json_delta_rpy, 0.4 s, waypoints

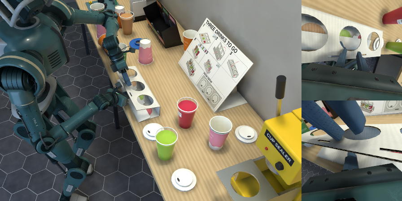R 411 69 871, 55 73 -41, 80 -60 1, 0. L 406 55 959, 36 -30 -88, 32 -85 42, 30. Base. Camera 578 -1022 1927, -4 70 -71, 100 5 0

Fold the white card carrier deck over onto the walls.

{"right": {"position": {"x": -0.8, "y": -1.9, "z": -8.5}, "rotation": {"roll": -1.9, "pitch": 1.8, "yaw": 0.0}}, "left": {"position": {"x": 15.5, "y": 6.6, "z": 16.5}, "rotation": {"roll": -0.2, "pitch": 0.1, "yaw": 0.0}}}
